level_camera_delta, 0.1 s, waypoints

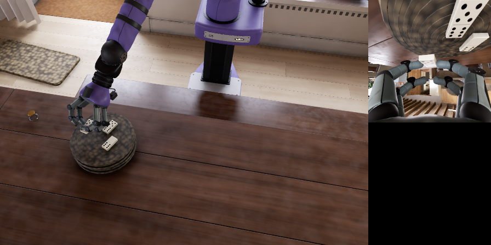R -311 745 532, -42 65 -63, 83 0 -56, 21, tips 18 -18 131, 18 19 131, -18 14 130, -18 -14 130. Camera 855, 0 80 60, 100 0 0

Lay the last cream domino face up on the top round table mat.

R498530502500500500486t500502498i500496498m500500500r500500500
